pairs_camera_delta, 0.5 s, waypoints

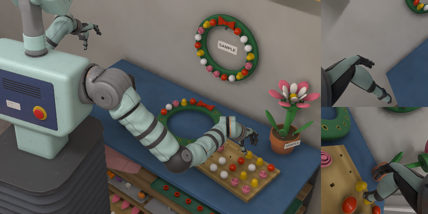R 344 155 1822, 31 81 51, 62 -57 54, 46, tips 13 10 104, 20 68 105, 5 68 105. L -293 -286 2027, 14 62 77, -53 71 -47, 81, tips 13 10 103, 18 -89 104, 3 -90 105. Base. Camera 2021, 0 -78 -63

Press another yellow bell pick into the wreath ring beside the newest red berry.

R: position x=+0 y=+5 z=+4 rotation rx=-0.1 ry=+0.9 rz=+0.4 grip=-1 thumb thumb_x=+0 thumb_y=+2 thumb_z=+0 index index_x=+0 index_y=-1 index_z=+0 middle middle_x=+0 middle_y=+0 middle_z=+0 | L: position x=+0 y=+0 z=+0 rotation rx=+0.0 ry=+0.0 rz=+0.0 | base forward=+0 left=+0 turn_left=+0.0
